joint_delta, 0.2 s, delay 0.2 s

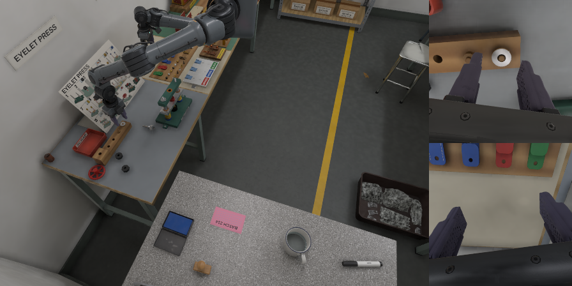R joints 18 -7 -7 92 -13 -111 21, 517 -138 935, 0 0 -100, 0 100 0, 94. L joints 85 40 -121 67 -57 9 -88, 553 377 881, 0 0 -100, -48 -88 0, 46. Torso joints 513. Base. Camera -63 1172 1919, 9 -55 -83, -99 -12 -4

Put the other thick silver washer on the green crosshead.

L469480497463524504492500 B500500500
